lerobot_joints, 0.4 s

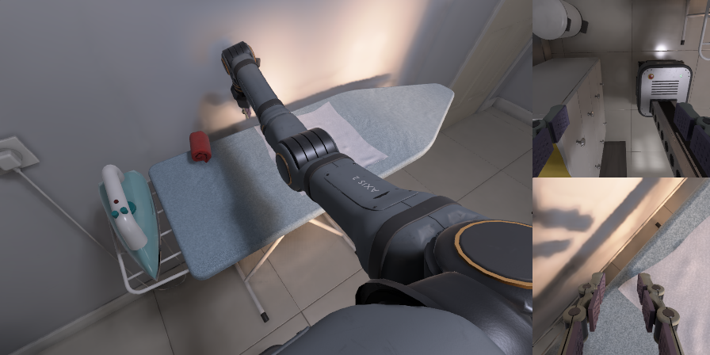R joints 61 8 39 -11 -84 41, 720 -365 929, 23 -29 -93, -75 -66 2, 36. L joints 1 137 117 134 -71 19, 402 338 1132, 0 0 -100, 0 -100 0, 106. Torso joints 707. Camera 120 -40 1436, 54 -33 -77, -52 -85 0
{"right_j1.pos": 61.4, "right_j2.pos": 8.3, "right_j3.pos": 38.6, "right_j4.pos": -11.4, "right_j5.pos": -84.2, "right_j6.pos": 41.5, "right_grip.pos": 34, "left_j1.pos": 0.7, "left_j2.pos": 136.9, "left_j3.pos": 117.2, "left_j4.pos": 133.7, "left_j5.pos": -71.0, "left_j6.pos": 19.3, "left_grip.pos": 100, "t1.pos": 706.5}

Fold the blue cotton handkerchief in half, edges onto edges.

{"right_j1.pos": 56.1, "right_j2.pos": 7.6, "right_j3.pos": 44.2, "right_j4.pos": -12.1, "right_j5.pos": -84.2, "right_j6.pos": 43.6, "right_grip.pos": 34, "left_j1.pos": 0.6, "left_j2.pos": 137.0, "left_j3.pos": 117.2, "left_j4.pos": 133.8, "left_j5.pos": -71.0, "left_j6.pos": 19.3, "left_grip.pos": 100, "t1.pos": 706.5}
